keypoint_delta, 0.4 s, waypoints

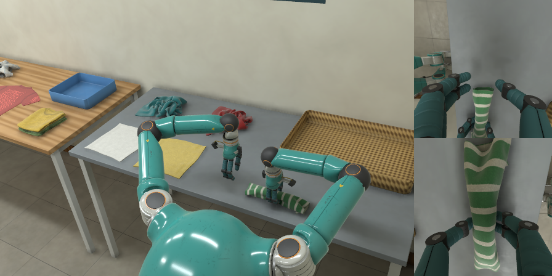R 166 1122 1214, 12 97 21, -49 24 -84, 26, tips 0 -22 145, 12 22 146, -12 22 146. L 4 1063 1304, 1 100 1, 50 -1 87, 43, tips 0 31 146, 12 -29 147, -12 -30 147. Base. Camera 1153, -5 56 82, 100 10 0

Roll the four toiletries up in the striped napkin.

R501500505490507480504498504t500503499i500499499m500499500 L500500500502500504498500496t500500500i500500500m500501500
